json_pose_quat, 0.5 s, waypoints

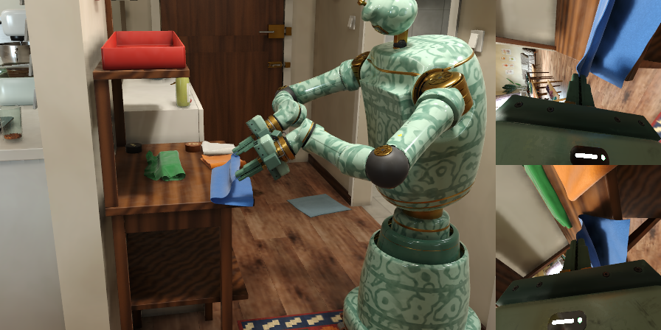R 588 -107 856, 85 6 -53, -53 19 -83, 2. L 616 114 857, 84 -15 -52, -52 5 -85, 2. Base. Camera 848 1419 1324, -18 -93 -31, -98 19 0
{"right": {"position": [0.588, -0.107, 0.856], "rotation": [0.389, -0.568, 0.665, -0.289], "gripper": 0.002}, "left": {"position": [0.616, 0.114, 0.857], "rotation": [0.307, -0.574, 0.658, -0.379], "gripper": 0.002}, "base": [0.000, 0.000, 0.000]}

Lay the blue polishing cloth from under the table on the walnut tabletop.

{"right": {"position": [0.579, -0.108, 0.840], "rotation": [0.397, -0.581, 0.636, -0.318], "gripper": 0.000}, "left": {"position": [0.607, 0.114, 0.842], "rotation": [0.319, -0.566, 0.650, -0.394], "gripper": 0.000}}
